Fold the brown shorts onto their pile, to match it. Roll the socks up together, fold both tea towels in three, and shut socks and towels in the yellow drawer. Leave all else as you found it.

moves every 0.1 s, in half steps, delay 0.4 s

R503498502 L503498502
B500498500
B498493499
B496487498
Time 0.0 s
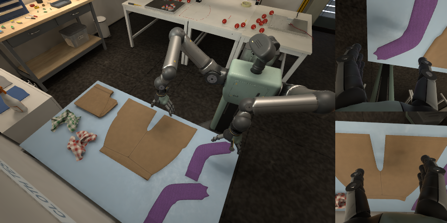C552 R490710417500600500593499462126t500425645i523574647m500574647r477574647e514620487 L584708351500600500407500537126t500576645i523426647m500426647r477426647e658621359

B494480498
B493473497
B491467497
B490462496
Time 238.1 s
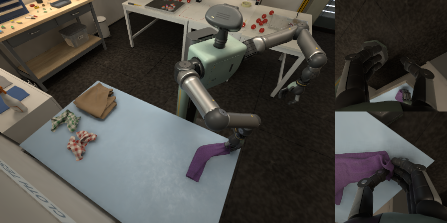C552 R606749367493600499599507511005t500488645i523509647m500511648r477504647e551638348 L706706437500600500528500404044t500531645i523470646m500470647r477470647e707622508

Ri500494500
Rt500505498i500498499m500495498r500497499
Rt500510496i500496497m500492497r500494497
R497498501t500514494i500495496m500490496r500492496
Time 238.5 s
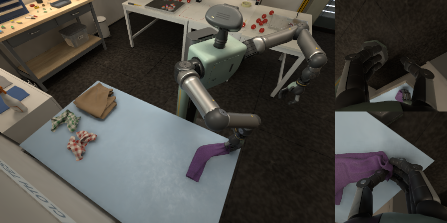C552 R606749367493600499599507511006t500487645i523505647m500510648r477502647e551638348 L706706437500600500528500404044t500531645i523470646m500470647r477470647e707622508

R497498501501500494500
R495498501501500487500
R490494501503500479500i500498499
R490490501505500473500
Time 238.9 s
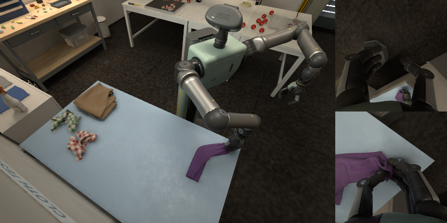C552 R606749367494600499599507511004t500488644i523500645m500510647r477499645e551638348 L706706436500600500528500404044t500531645i523470646m500470647r477470647e707622508

R490490501505500468500
R488490500503500467500
R486492501502502469500
R487492502502500469500r500497499
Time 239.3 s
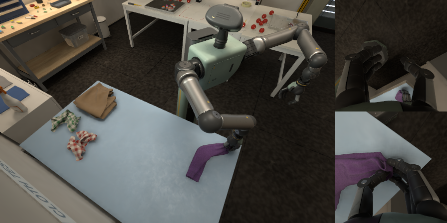C552 R605747367510599502599490511003t500489644i523500644m500511648r477497645e539639345 L706706436500600500528500404044t500531645i523470646m500470647r477470647e707622508

R487494502505500468500
R486494501505500468500e403520509
R484496500503500467500
R486496501502500469500
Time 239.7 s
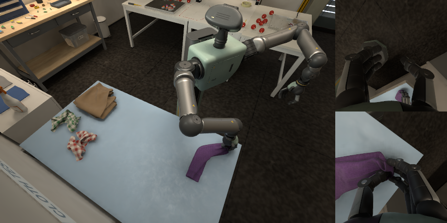C552 R603746367533594504594466510003t500490644i523500644m500511648r477497645e518643343 L706706436500600500528500404044t500531645i523470646m500470647r477470647e707622508

R486496501504500470500
R486494501505500468500
R487494499503500467500
R487496499503500467500
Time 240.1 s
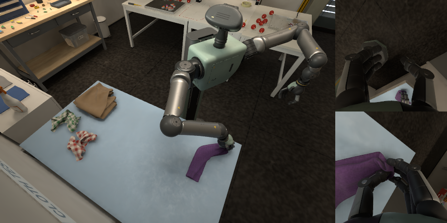C552 R601745367552585506585448509003t500491644i523500644m500512648r477497645e498648346 L706706436500600500528500404044t500531645i523470646m500470647r477470647e707622508

R486496501503500467500
R486496501502500469500
R484498500502500469500t500509496
R484500500505500468500
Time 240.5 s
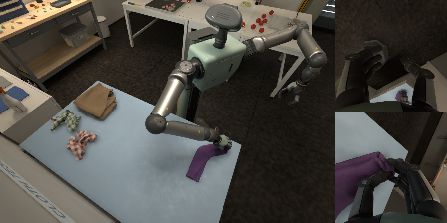C552 R598743366572569508568427507003t500491643i523500644m500512648r477497645e482654353 L706706436500600500528500404044t500531645i523470646m500470647r477470647e707622508

R479502499503500472500
R473502498502500478500
R473502498502500485500
R479502499501500491500
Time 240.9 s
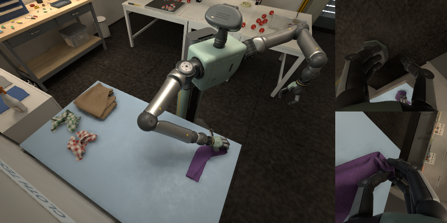C552 R596743366585552510552415505003t500492643i523500644m500512648r477496645e473659360 L706706436500600500528500404044t500531645i523470646m500470647r477470647e707622508

R487502502500500496500
R495502501499502497500m500487495
hold
hold
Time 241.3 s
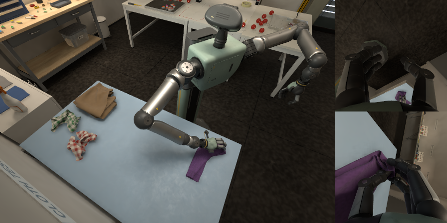C552 R591743365590542510542409504002t500492643i523500644m500512648r477496645e469661363 L706706436500600500528500404044t500531645i523470646m500470647r477470647e707622508

R499498502
hold
R497500501500500504500
R497502501499498509500
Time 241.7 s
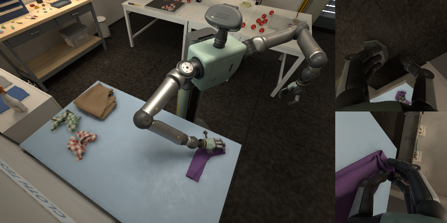C552 R590743365591541509541409504002t500492643i523500644m500512649r477496645e469661363 L706706436500600500528500404044t500531645i523470646m500470647r477470647e707622508

R497502501499498513500
R496504500499500518500e506482490
R495506501498500522500
R495504501497500521500
R496504500497500517500
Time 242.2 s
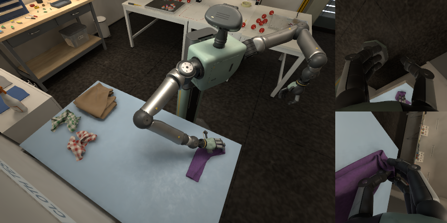C552 R590744365588546510546411505002t500492643i523500644m500512649r477496645e469660363 L706706436500600500528500404044t500531645i523470646m500470647r477470647e707622508

R496504500499500513500
R497502501
hold
R499500502499498502500
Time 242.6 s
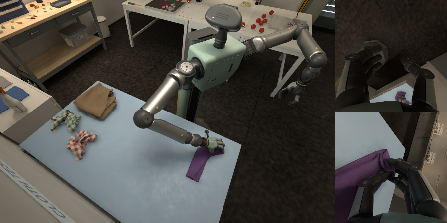C552 R589746365581559509558419506002t500492643i523500644m500512649r477496645e470657361 L706706436500600500528500404044t500531645i523470646m500470647r477470647e707622508

hold
hold
hold
R501496503
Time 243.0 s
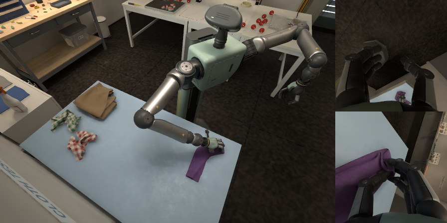C552 R589746365578561509561421507002t500492643i523500644m500512649r477496645e471656361 L706706436500600500528500404044t500531645i523470646m500470647r477470647e707622508

R502494504t500505498i500502500m500491496r500502500
R503494502500502500500t500495501i500511502m500499498r500513502
R503494502t500488501i500518502m500507498r500522502
R503494502t500486501i500519501m500508498r500520501
R502492501t500487501i500514501m500508499r500517501
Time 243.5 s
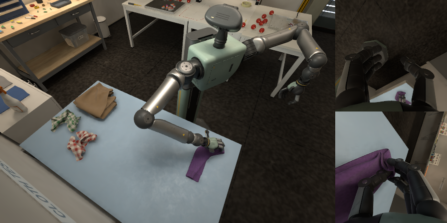C552 R589746365578562509561421507003t500492643i523500644m500512649r477496645e471656361 L706706436500600500528500404044t500531645i523470646m500470647r477470647e707622508

R502492501t500493501i500506501m500504500r500508501
R502494501
R502496501t500500501
hold
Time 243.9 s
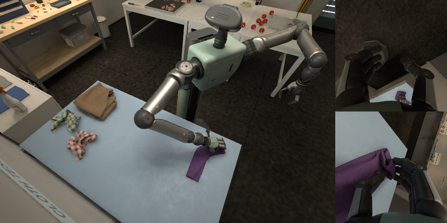C552 R590745365578562509561421506018t500482644i523517646m500518646r477515646e471656360 L706706436500600500528500404044t500531645i523470646m500470647r477470647e707622508

Rt500501500
hold
hold
hold
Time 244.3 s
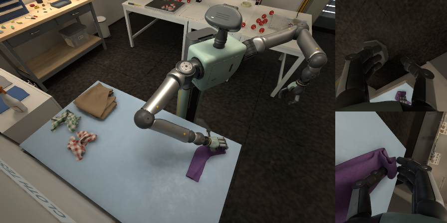C552 R590744365578562509561421506025t500478645i523521647m500521647r477521647e471656360 L706706436500600500528500404044t500531645i523470646m500470647r477470647e707622508

R488500500t500498500i500502500m500502500r500502500
R477498500t500494500i500505500m500505500r500505500
R469494500498500503500t500493500i500507500m500507500r500507500
R466490498498500508500t500494500
R471480499499500518500
R476472497498500527500
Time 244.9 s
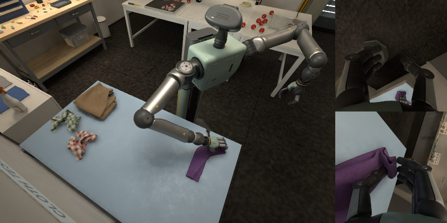C552 R588744365578562509561421507028t500477645i523522647m500522647r477523647e469655362 L706706436500600500528500404044t500531645i523470646m500470647r477470647e707622508

R487470499498500531500
R496474500498500531500
R504476500496500530500e553468459
R511478502495500532500e573462448
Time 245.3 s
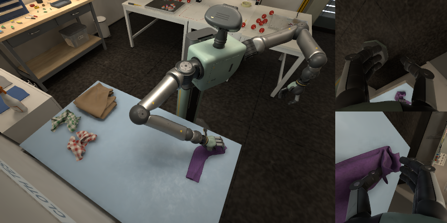C552 R581740364568573507573432508039t500471645i523528647m500528647r477528647e465651364 L705706436500600500528500404044t500531645i523470646m500470647r477470647e707622508

R517480503497500533500
R519482504497500533500
R521482503496500530500
R521486503498500531500
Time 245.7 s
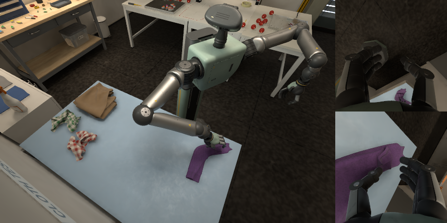C552 R582735364549587505586450509039t500471645i523528647m500528647r477528647e475644356 L706706436500600500528500404044t500531645i523470646m500470647r477470647e707622508

R524490503498500531500
R526494504495500532500
R528496503495500532500
R530498504497500528500
